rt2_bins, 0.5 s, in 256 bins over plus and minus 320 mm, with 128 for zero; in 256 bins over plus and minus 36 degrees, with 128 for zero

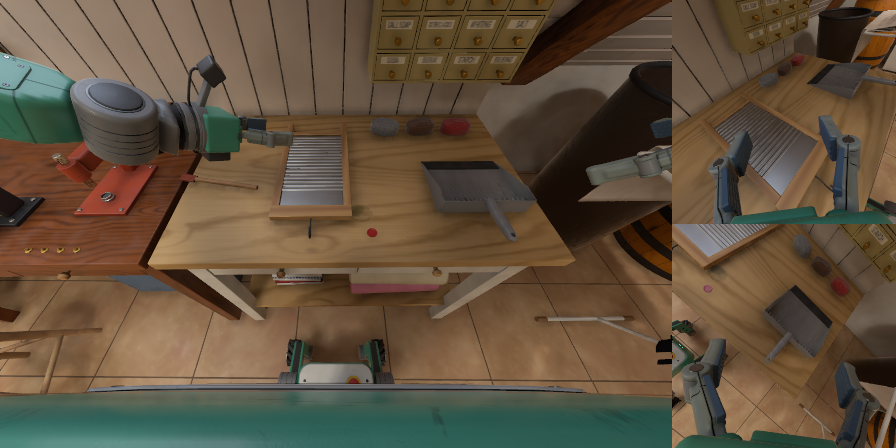R 365 -388 304, 59 18 -79, 50 -84 18, 111. L 501 117 247, 61 -67 -43, -70 -71 11, 76. Base. Head 0 55. Camera 113 -2 496, 57 0 -82, 0 -100 0

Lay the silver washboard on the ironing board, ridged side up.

0 152 158 110 91 140 121 145 154 136 100 141 140 196 145 128 128 128 128 128
